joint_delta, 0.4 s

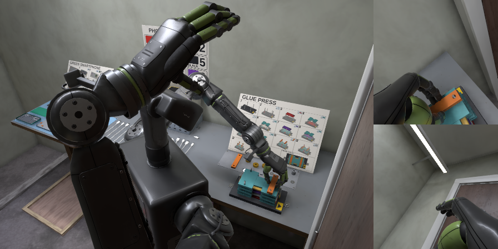R joints 52 140 51 91 -55 73 -140, 56 -200 770, 91 15 -39, 39 4 92, 96, tips 15 -12 123, 21 106 124, 4 106 125, -13 107 122, -28 104 102. L joints 111 19 -126 100 88 -22 26, 479 -26 102, 1 -3 -100, -53 85 -3, 18, tips 15 -29 125, 23 -62 126, 6 -62 125, -10 -43 56, -22 -42 51. Torso joints 444. Base. Camera -173 -555 920, 38 74 -55, 87 -49 -4

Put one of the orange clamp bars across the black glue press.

R499501500498500500499500t500500500 L488503508499481494510485t500495499i500503499m500502499r500500500l500500500
